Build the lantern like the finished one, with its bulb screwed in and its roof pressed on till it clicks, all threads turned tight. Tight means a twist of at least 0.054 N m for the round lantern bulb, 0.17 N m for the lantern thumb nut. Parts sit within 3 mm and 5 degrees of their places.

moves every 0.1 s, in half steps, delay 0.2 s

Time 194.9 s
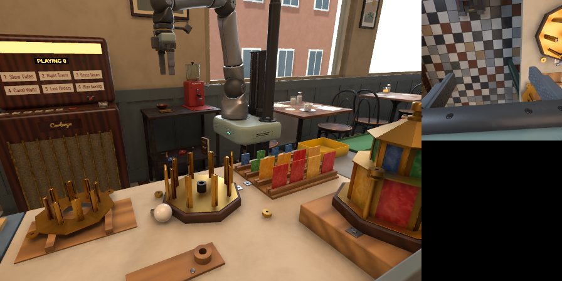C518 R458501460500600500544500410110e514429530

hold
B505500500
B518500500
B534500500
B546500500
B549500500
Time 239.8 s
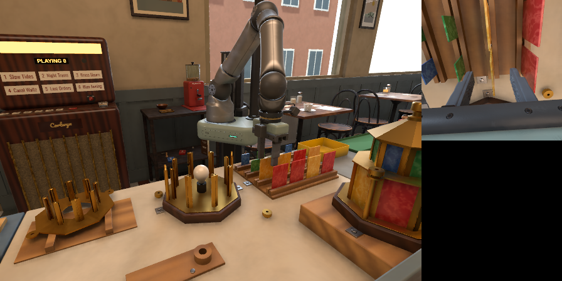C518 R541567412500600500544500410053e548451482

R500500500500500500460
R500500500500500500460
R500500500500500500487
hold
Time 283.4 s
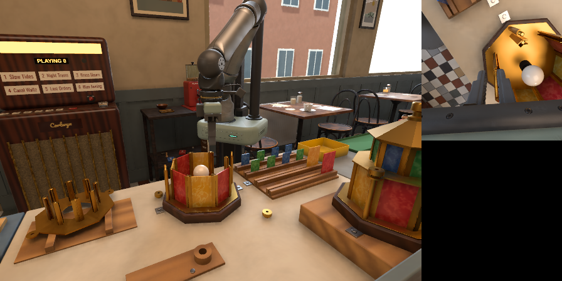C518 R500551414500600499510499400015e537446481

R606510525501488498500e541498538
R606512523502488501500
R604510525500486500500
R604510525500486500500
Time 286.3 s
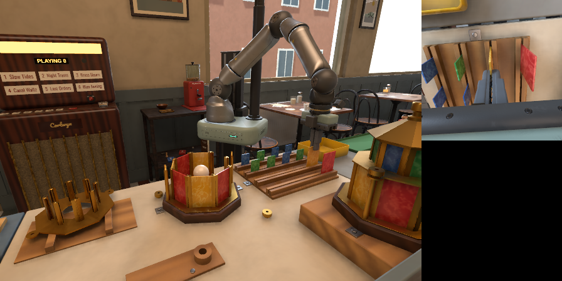C518 R588565434500600500544500410001e570453506

R464410481500492500500e462466512
R443424469500480500500e453468496
R421446459500470500500e452474481
R411466453500462500500
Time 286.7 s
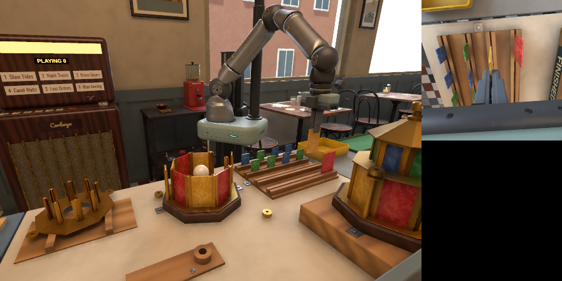C518 R585547433500600500546500411001e563446510

R407480452500458500500
R406484449500456500500
R405486451499454502500
R403486450499454502500
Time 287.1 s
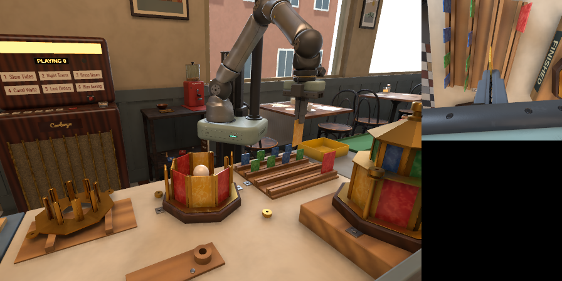C518 R566538423501600500569500427001e552441504

R405484451500452500500
R405484451500452500500e466504460
R405486451500454500500e468508459
R406486449500456500500e463510455
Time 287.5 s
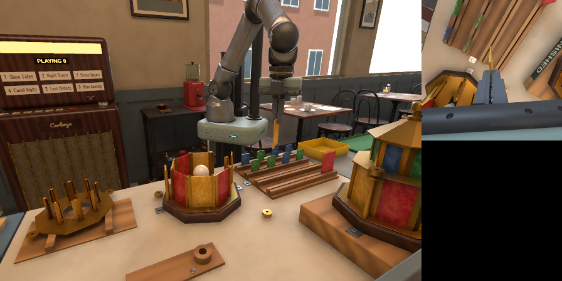C518 R544535412500600500590500456001e543441495

R403484450500458500500e461512454
R407486452500462500500
R421498459498470499500
R439514468498478499500
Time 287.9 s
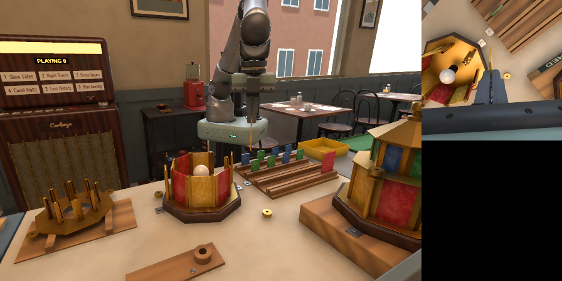C518 R523531401500600501599500489001e535443485

R464528481499488502500
R486534493
R498522499
R498506499
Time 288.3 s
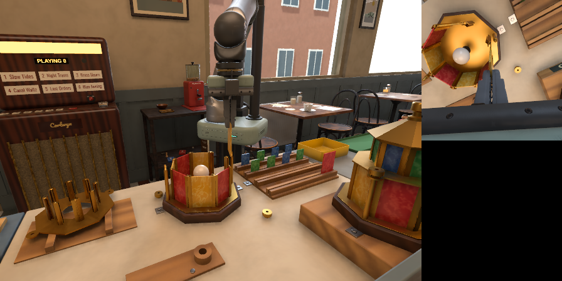C518 R509534393500600500600500506001e529447477

hold
hold
R502508501
R503518499
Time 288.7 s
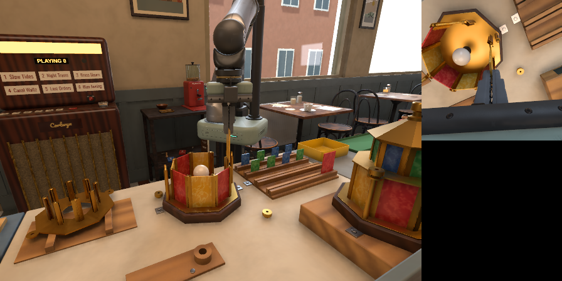C518 R509537393500600500600500506001e529447476

R503524499
R500530500
R499550502
R500570500e508524477
